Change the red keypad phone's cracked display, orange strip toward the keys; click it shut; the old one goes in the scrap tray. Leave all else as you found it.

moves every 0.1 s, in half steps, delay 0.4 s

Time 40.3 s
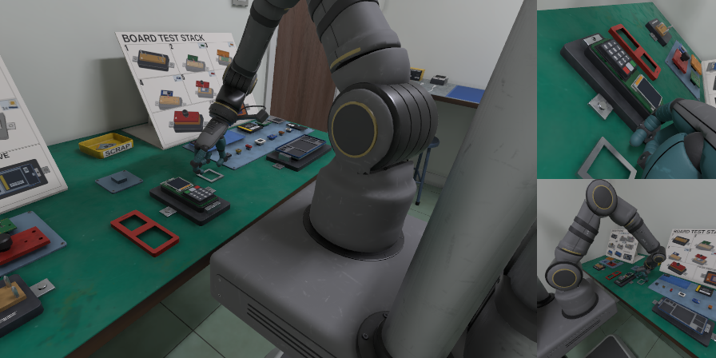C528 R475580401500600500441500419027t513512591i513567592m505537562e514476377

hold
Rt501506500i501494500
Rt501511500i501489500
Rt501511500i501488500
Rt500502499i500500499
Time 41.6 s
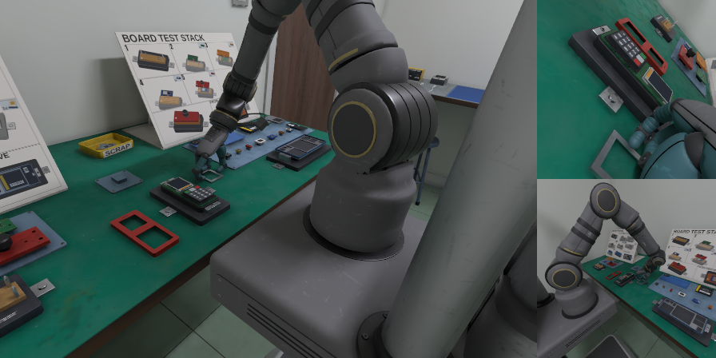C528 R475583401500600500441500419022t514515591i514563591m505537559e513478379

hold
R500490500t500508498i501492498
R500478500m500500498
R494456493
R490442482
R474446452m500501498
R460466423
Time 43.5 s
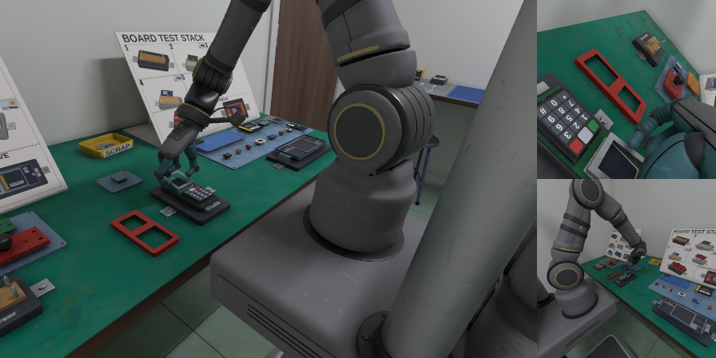C528 R463575379500600500441500419023t514515591i514563592m505538553e514470366

R502510502
R500510502e492504500
Re491502498
R500502500
hold
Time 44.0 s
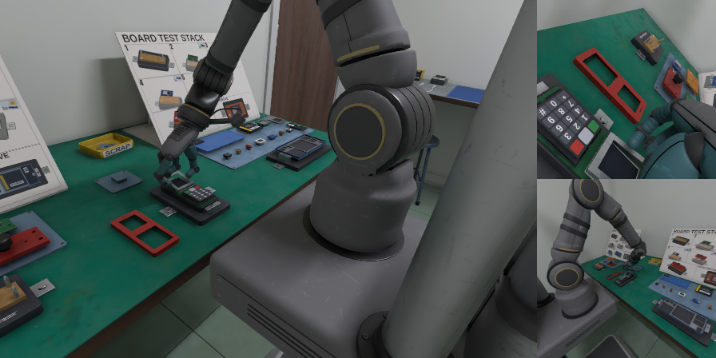C528 R463575379500600500440500420023t514515591i514563592m505538553e514470366

hold
Rt501506499i501494498
R500498502t500502500i500498500
Rt500499500i500501500
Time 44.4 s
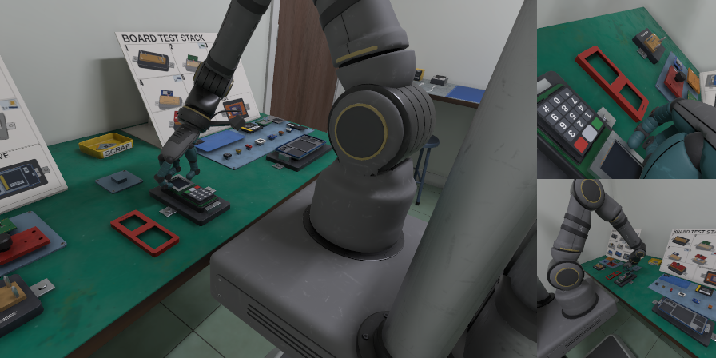C528 R463576379500600500439500420023t514515591i514563592m505538553e513470366

R500496500t500498500i500502500
R500492500i500503500
R500486500t499497500i499504500m500499503
R500486502m500500505
Ri499501500m500500506
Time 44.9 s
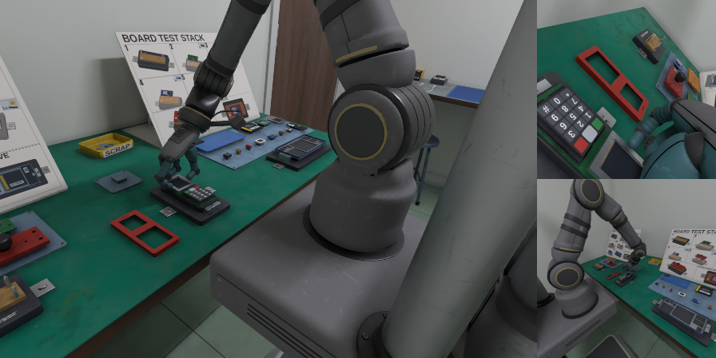C528 R463576379500600500440500420023t514515591i514563592m505538553e513470366

Rm500500505
Rm500500504
Rm500499504
hold
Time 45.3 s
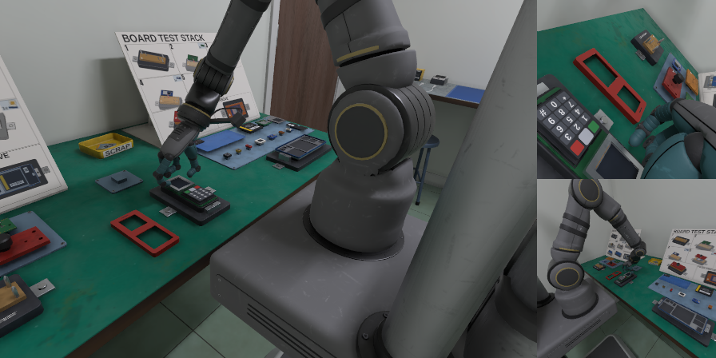C528 R463574379500600500440500420027t513512591i513567592m505537555e514469365

R498500500t501506500i501495500
R495504503500498500500
R493504504i501495500
R493504504i500496500
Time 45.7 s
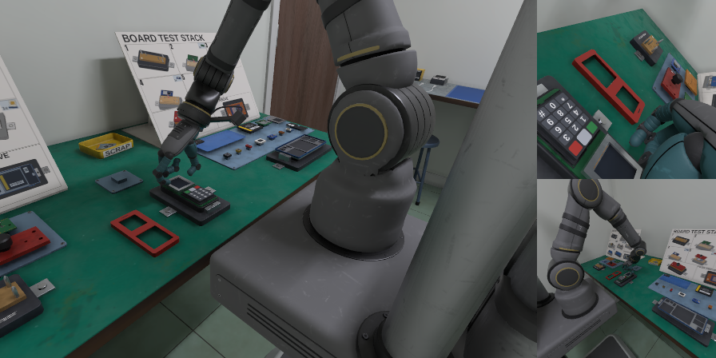C528 R463574379500600500439500420028t513512591i513567592m505537561e514469365

R496502503500498500500
Rt500499500
Rt500501499i501495498m500500499
Rt500500499i500500499m500501500
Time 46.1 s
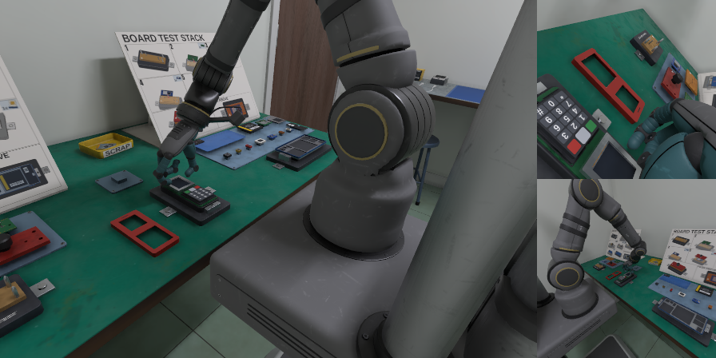C528 R463574379500600500440500420020t513517591i514562592m505536562e513470366

Rt500502500i500501500
R500502500m500500501
R500506500
R500512500
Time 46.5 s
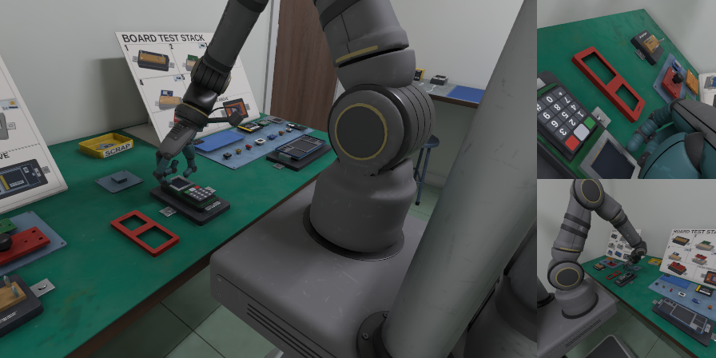C528 R462575380500600500441500419018t514517591i514559592m505536562e513470366

R500514502
R500516502
R500518502
R500518502
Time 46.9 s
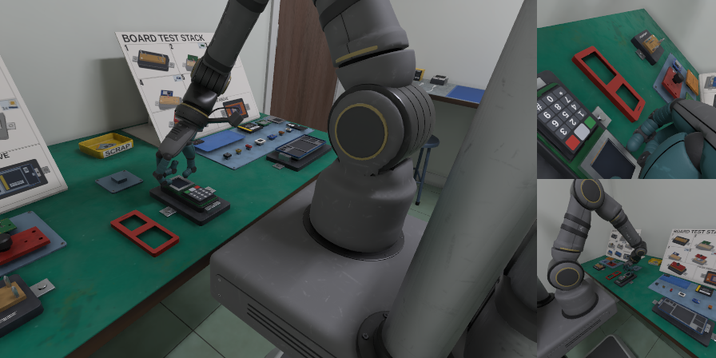C528 R462575380500600500441500419016t514519591i514560592m505537563e513470366

hold
Rt501499501
Ri500500502
hold
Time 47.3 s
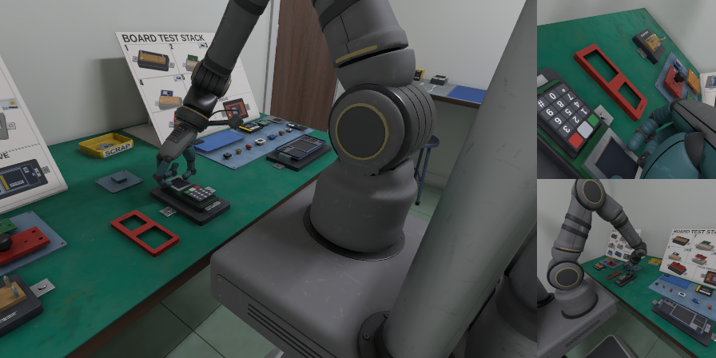C528 R462576380500600500441500419016t514520590i514560590m505536563e512471367

Rt501501501m500500499
R500508502t500500501
R502498500t500496502i499504502
R500486492t499492501i499507501
R498474478t498491501i498509501
R490472449t498493500i499507500
R482478414500502500500t500496500
R476490384i500501500
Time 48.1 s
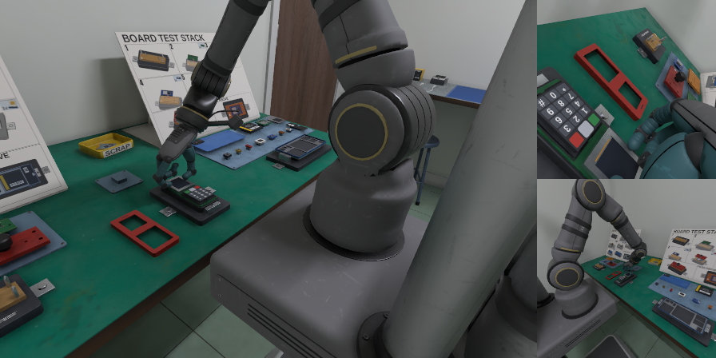C528 R462576380500600500441500419017t514519590i514560591m505536562e512471367

R473496371500502500500
R477500378
R482500402
R489500435
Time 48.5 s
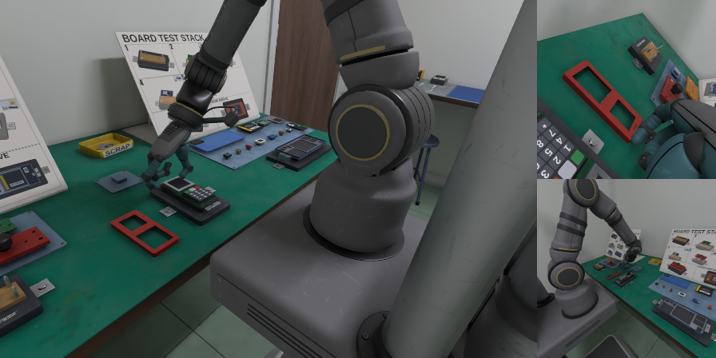C528 R460572371500600500440500420030t512510591i513569591m505536562e514468362

R495500464
hold
hold
hold
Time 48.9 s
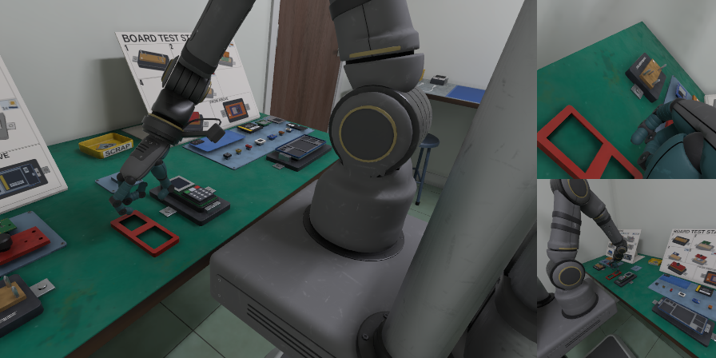C528 R456572352500600500440500420030t513510591i513569591m505536562e516465356

hold
Rt500500501i500500502m500500501
Rt501497506i500505508m500501510
Rt502491511i502513512m499508527
Rt499484512i504516511m498532540
Rt500483507i504512506m498550533
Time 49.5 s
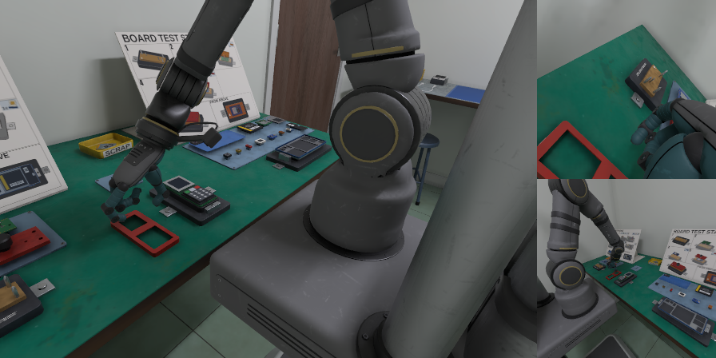C528 R456572349500600500440500420030t513510591i513569591m505536562e516465354

Rt499489502i504505502m499540518
Rt500494499i502503500m500528503
Rm500512499
hold
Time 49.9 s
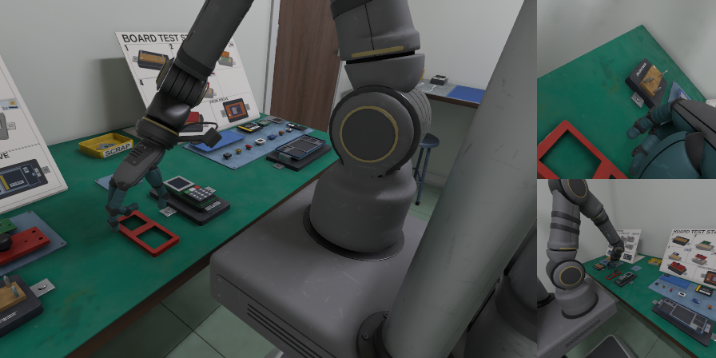C528 R456572349500600500440500420057t514498603i515585604m504551596e516465354

Rm500503500
hold
R501504504t500510501i500494501m500493500
R501514506500496500500t500512501i500489501m500488500
